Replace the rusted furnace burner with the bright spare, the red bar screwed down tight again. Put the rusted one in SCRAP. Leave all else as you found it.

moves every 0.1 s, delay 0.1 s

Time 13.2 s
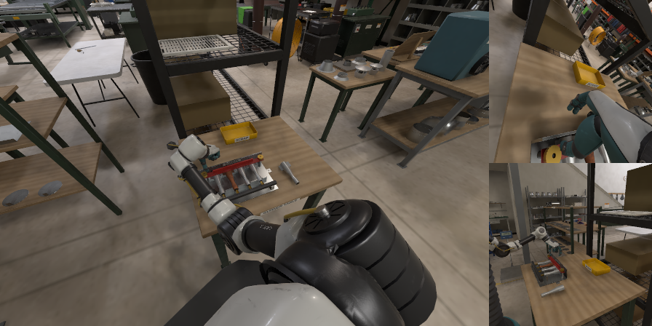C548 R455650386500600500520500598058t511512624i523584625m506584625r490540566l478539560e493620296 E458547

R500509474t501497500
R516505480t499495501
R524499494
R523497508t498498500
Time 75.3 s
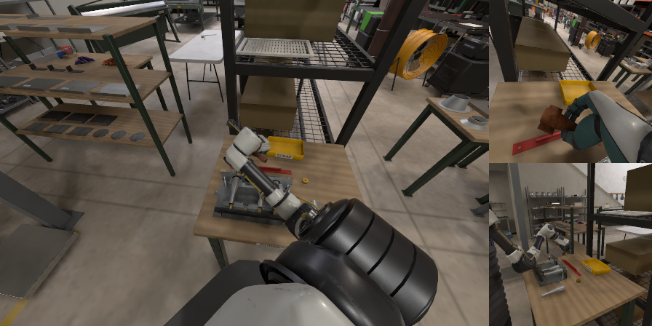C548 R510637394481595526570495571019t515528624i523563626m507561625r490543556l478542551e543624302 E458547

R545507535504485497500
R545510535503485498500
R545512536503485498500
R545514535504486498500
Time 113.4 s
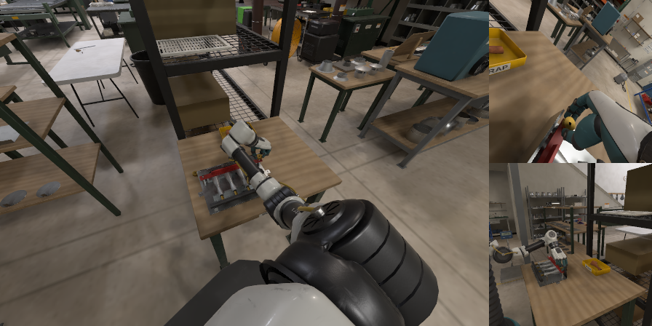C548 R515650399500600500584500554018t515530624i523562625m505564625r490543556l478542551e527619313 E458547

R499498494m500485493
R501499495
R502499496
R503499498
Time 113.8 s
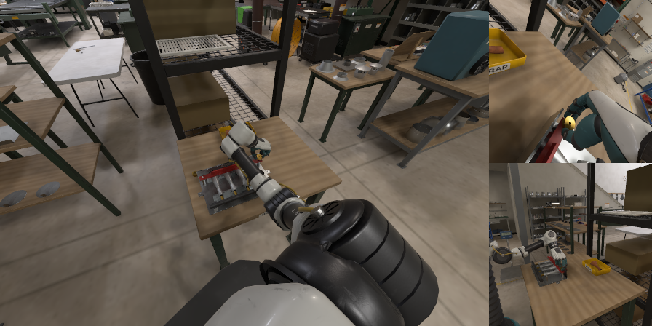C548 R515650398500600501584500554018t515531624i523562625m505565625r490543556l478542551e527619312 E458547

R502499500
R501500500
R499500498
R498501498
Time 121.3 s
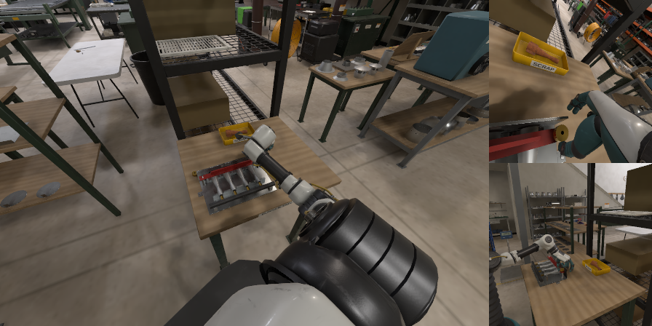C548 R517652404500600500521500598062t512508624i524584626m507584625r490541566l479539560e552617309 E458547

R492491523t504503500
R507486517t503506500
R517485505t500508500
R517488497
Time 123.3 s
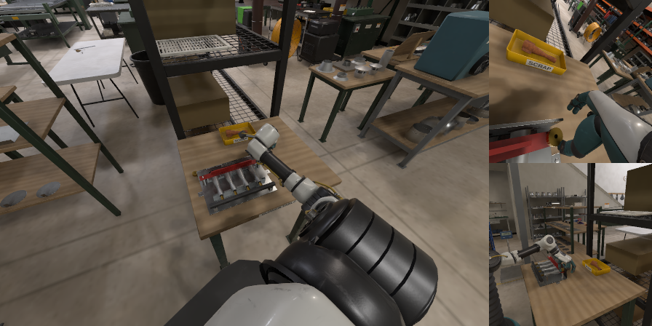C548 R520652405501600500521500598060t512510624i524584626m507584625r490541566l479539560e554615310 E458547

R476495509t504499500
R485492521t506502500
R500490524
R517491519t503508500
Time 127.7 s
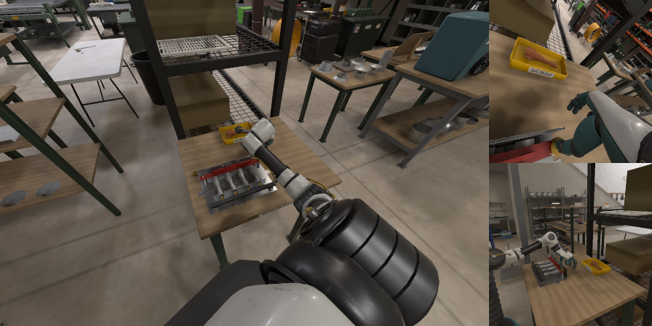C548 R520648410500600500521500598060t516510625i524584626m507584625r490541566l479539560e549615313 E458547

R511511490
R501509484
R493505486
R487502490
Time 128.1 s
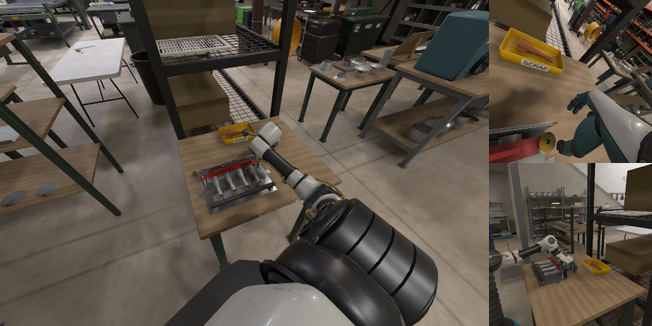C548 R524653407500600500521500598061t515509625i524584626m507584625r490541566l479539560e556613311 E458547

R485499494
R485498497
R487498499t504499500
R488498500t507500500
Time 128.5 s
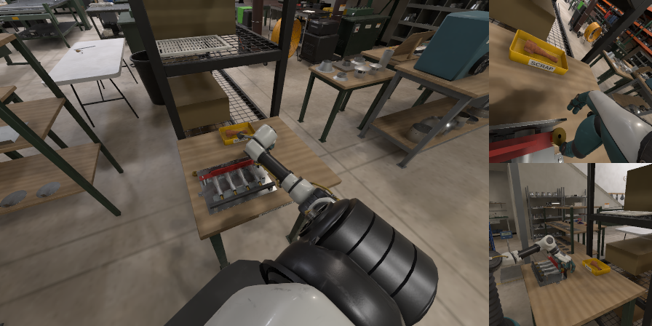C548 R519653405501600500521500598062t509508624i524584626m507584625r490541566l479539560e552616310 E458547

R489498500t509502500
R488498500t511505501
R487497499t512507501
R485496498t511509501
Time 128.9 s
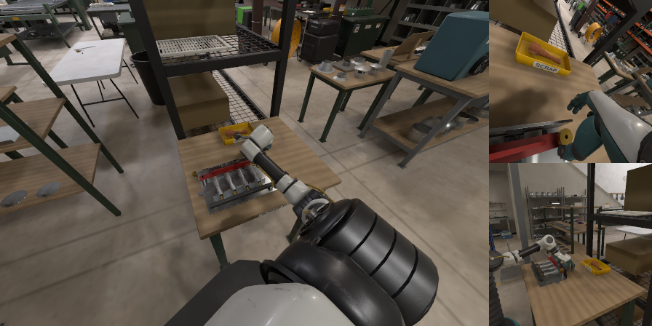C548 R515653405500600500520500598065t514504624i524584626m507584625r490541566l479539560e548618310 E458547

R489492497t505506500
R497485497t497501500
R503483499t495498500
Rt494497500
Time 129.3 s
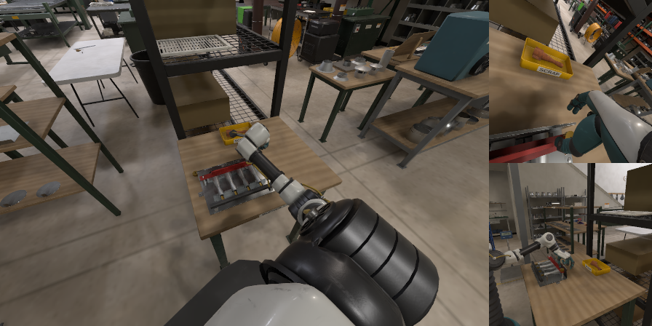C548 R513649404500600500521500598058t519512625i524584626m507584625r490541566l479539560e546618310 E458547

R500496498t497498500
hold
R499498499
hold
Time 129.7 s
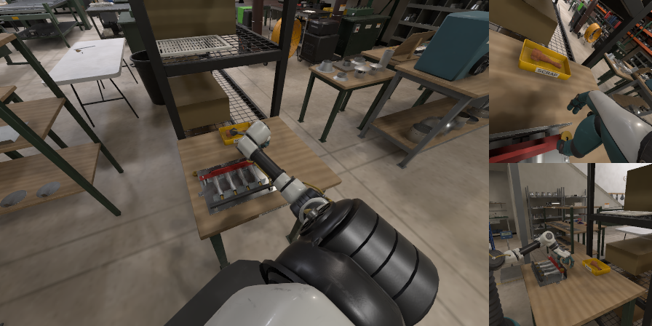C548 R513648404500600500521500598060t515509625i524584626m507584625r490541566l479539560e547617311 E458547

hold
R500499499
R500499500
hold
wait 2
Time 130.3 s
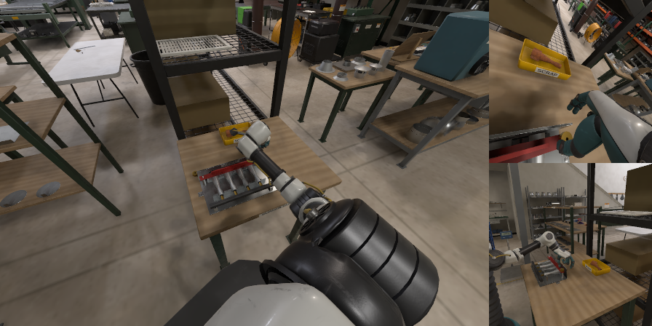C548 R513648405500600500521500598060t515509625i524584626m507584625r490541566l479539560e546617311 E458547

R518498514
R534500526
R533504518
R519510498
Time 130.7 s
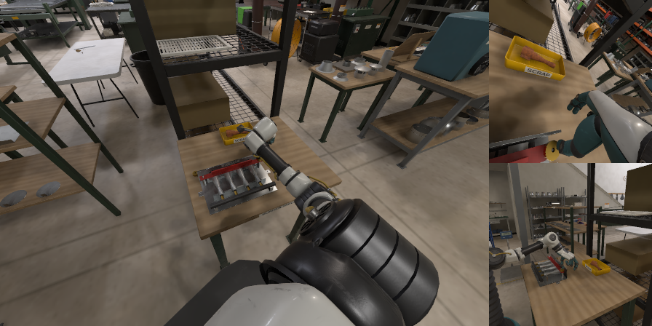C548 R522649411500600500521500598060t515509625i524584626m507584625r490541566l479539560e550614314 E458547

R506510486
R497506484
R489503487
R485500492
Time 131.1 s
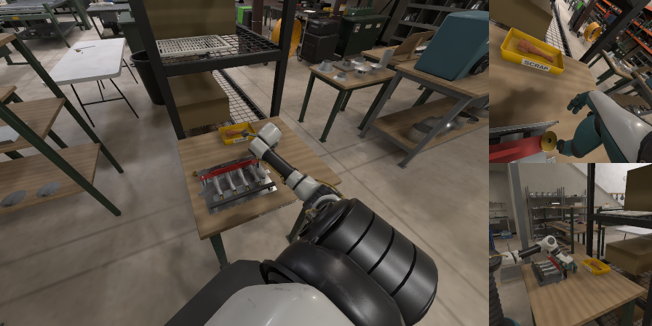C548 R523653407500600500521500598060t515509625i524584626m507584625r490541566l479539560e555614311 E458547

R485498496
R486498498
R488498499t506499500
R488498500t509499501
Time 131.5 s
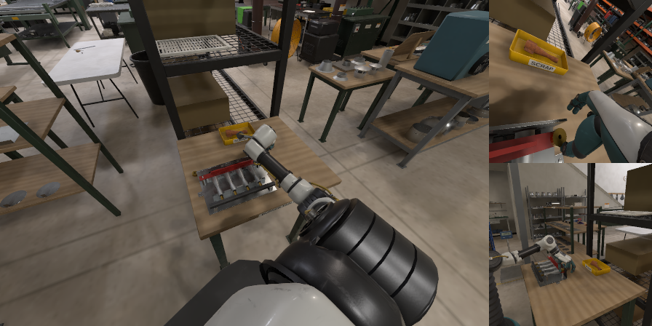C548 R519653405501600500520500598060t507509624i524584626m507584625r490541566l479539560e551616310 E458547

R487498500t512500501
R486498500t514502501
R484497498500501501500t516505501
R484494498t513508500
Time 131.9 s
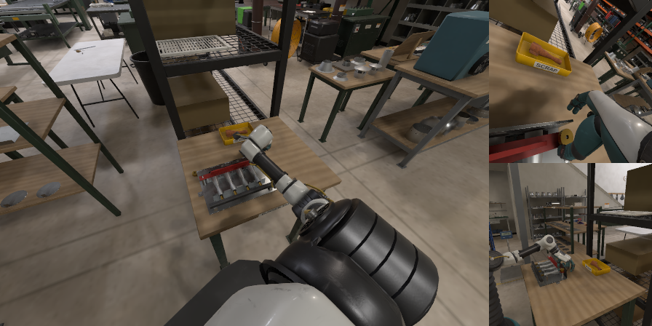C548 R515653405500600500520500598065t515505624i524584626m507584625r490541566l479539560e548618310 E458547

R492489497t502504500
R504483501t495501500
R522486515t494499500
R535495525t495499500
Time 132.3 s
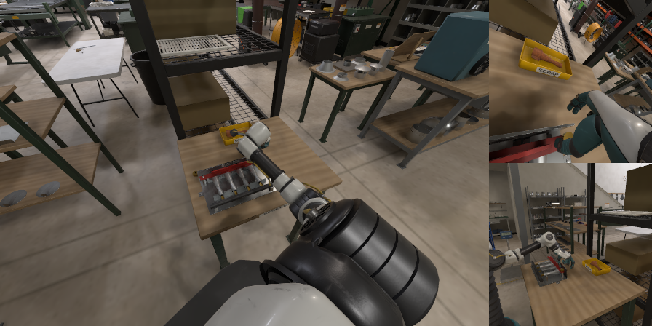C548 R514649405500600500521500598059t519510624i524584626m507584625r490541566l479539560e546618311 E458547

R532504516
R519509498
R505510486
R497506485
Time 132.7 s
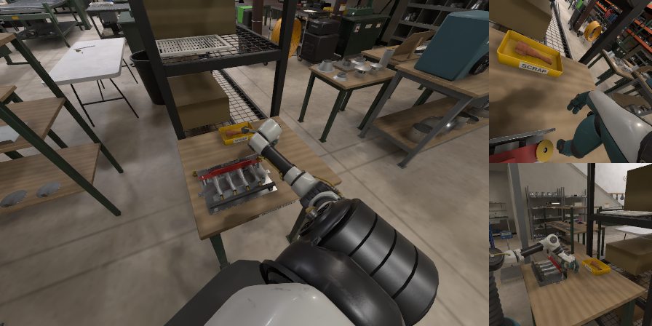C548 R524652410500600500521500598060t515510624i524584626m507584625r490541566l479539560e553613313 E458547

R490503488
R485500492
R485499496
R486499497
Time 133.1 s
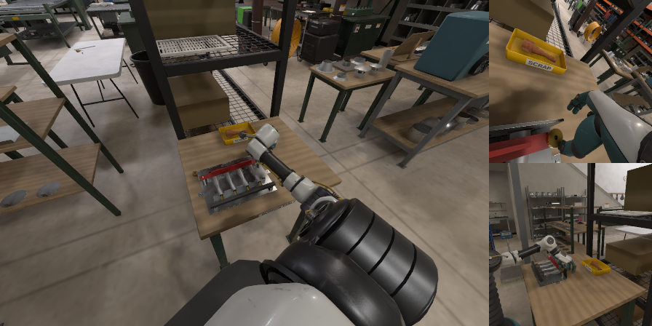C548 R521653406500600500521500598059t511510624i524584626m507584625r490541566l479539560e554615311 E458547

R487498499t507498501
R487498499t510498501
R486498499t513498501
R485498500t516501501
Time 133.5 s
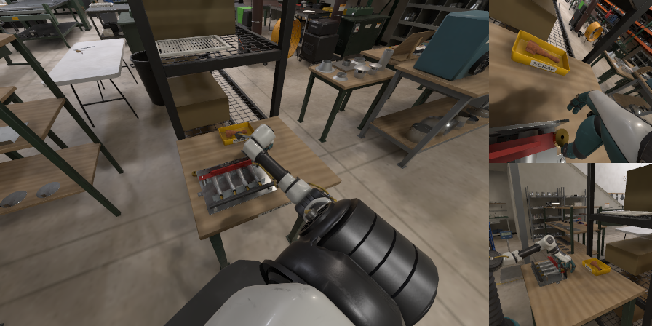C548 R517653405501600500520500598062t505507624i524584626m507584625r490541566l479539560e549617310 E458547

R483497499t518503501
R485494497t513507500
R493489497t500503500
R501483499t494501500
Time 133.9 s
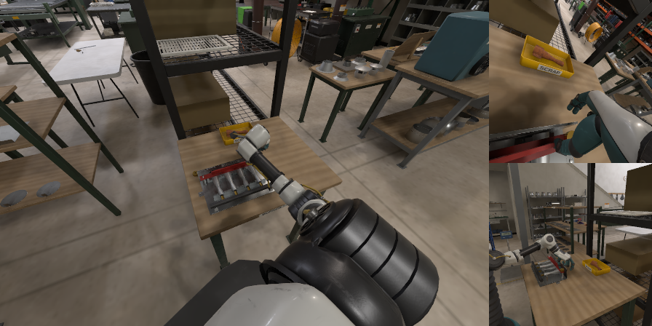C548 R512652404500600500521500598060t522510624i524584626m507584625r490541566l479539560e546619310 E458547

R504485499t493499500
hold
hold
hold
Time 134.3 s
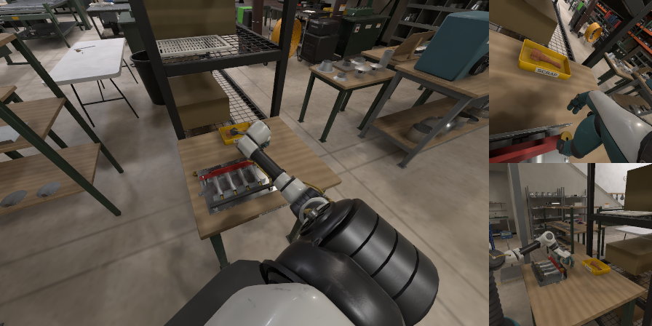C548 R513648404500600500521500598060t515509624i524584626m507584625r490541566l479539560e547617311 E458547

hold
R500498497500506500500t500512500i500488500m500488500
R501497495500513500500
R501496494500517500500t500507500i500493500m500492500
R502496493500518500500t500507499i499497499m500497499r500500499l500500499
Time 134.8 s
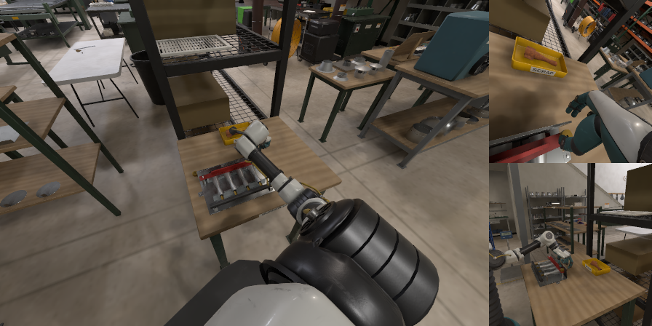C548 R513648403500600500532500595040t515519624i524574626m507574625r490541566l479539560e545618311 E458547

R502496493500519500500t500502500i500498500m500498500r500499500l500501500
R502496493500519499500t500506499i500495499m500496499r500500499l500500499
R502497493500518499500t501515497i499490499m499491498r500500497l500500498
R502497493500518500500t500505500i500498500m500498500r500501500l500499500
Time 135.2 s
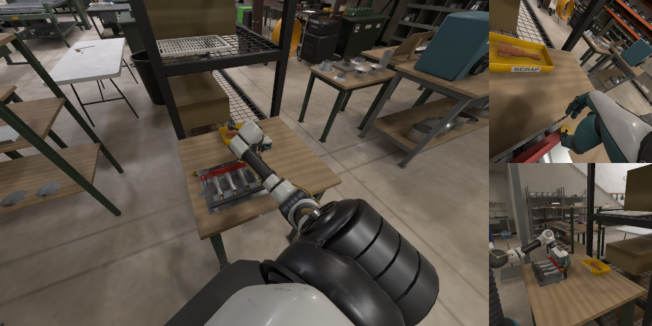C548 R514647401500600500556500583032t515524624i524571625m506571625r490540565l479539559e538619311 E458547

R502498493500518500500t500496501i500503501m500502501r500500501l500500501
R501499494500517500500i501505501
R501504495500514500500
R500509496500511500500m500501500r500500501
